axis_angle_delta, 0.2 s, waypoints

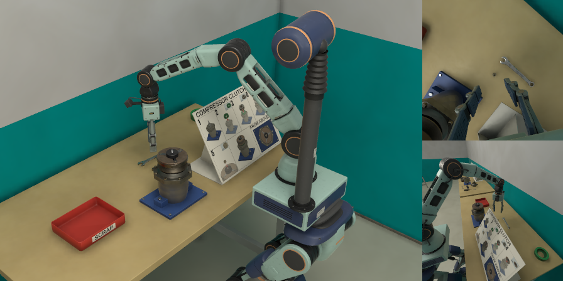R 569 184 137, 0 0 -100, 78 -63 0, 62. Base. Camera -790 1428 1259, 55 -65 -52, -76 -65 1

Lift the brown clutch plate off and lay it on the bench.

position: -1.4 0.1 5.0; rotation: -0.04 0.05 -1.00 9.2
base: 0.0 0.0 0.0
